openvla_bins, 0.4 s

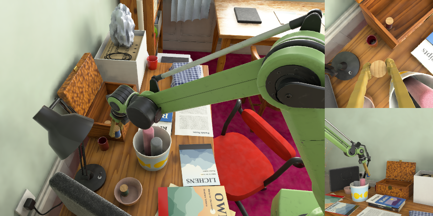R -203 99 1011, -25 51 82, 63 -56 54, 32. Camera 1006, 0 -70 -72

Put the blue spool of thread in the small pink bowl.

153 177 80 128 109 108 73
